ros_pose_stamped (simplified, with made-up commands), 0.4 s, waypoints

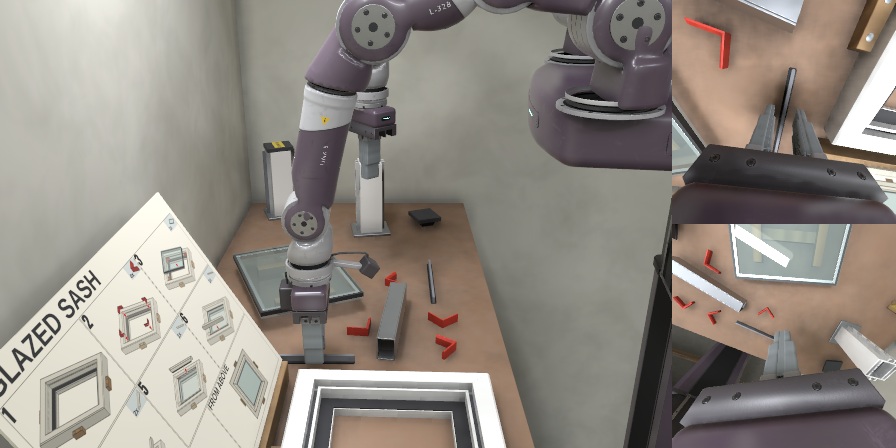R 424 -39 217, 0 -1 -100, 75 -67 1, 0. L 450 264 25, -1 0 -100, -21 98 0, 28. Base. Camera 193 1061 579, 24 -89 -38, -97 -25 -3
right_pose: {position: {x: 0.4237, y: -0.0389, z: 0.2165}, orientation: {x: 0.913, y: 0.409, z: -0.002, w: 0.004}}
right_gripper: {position: 0.0000}
left_pose: {position: {x: 0.4497, y: 0.2642, z: 0.0253}, orientation: {x: 0.104, y: -0.995, z: 0.001, w: 0.005}}
left_gripper: {position: 0.0276}
base: {forward: 0.0000, left: 0.0000, turn_left: 0.000}

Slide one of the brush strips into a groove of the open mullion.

right_pose: {position: {x: 0.4234, y: -0.0390, z: 0.2166}, orientation: {x: 0.913, y: 0.409, z: -0.002, w: 0.004}}
right_gripper: {position: 0.0006}
left_pose: {position: {x: 0.4495, y: 0.2638, z: 0.0189}, orientation: {x: 0.104, y: -0.995, z: 0.001, w: 0.003}}
base: {forward: 0.0001, left: 0.0000, turn_left: 0.000}
